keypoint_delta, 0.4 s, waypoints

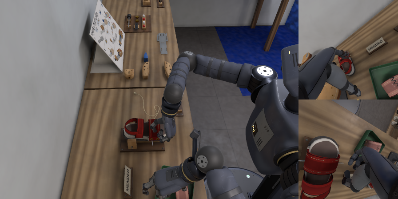R 19 861 625, -70 71 0, 64 63 -43, 7, tips 18 31 106, 18 63 108, 7 44 74, -10 40 66, -21 39 60. L 47 774 354, 0 100 0, 100 0 3, 96, tips 15 12 123, 24 -105 125, 6 -106 125, -10 -40 66, -22 -39 60. Base. Camera 986, 0 72 69, 100 0 0

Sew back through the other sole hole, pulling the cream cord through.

R493554477502497523499494548t500500500i500500500m500500500r500499499l500500500 L500500501496500498505500499t500500500i500498499m500500500r500500499l500500500 B500500500
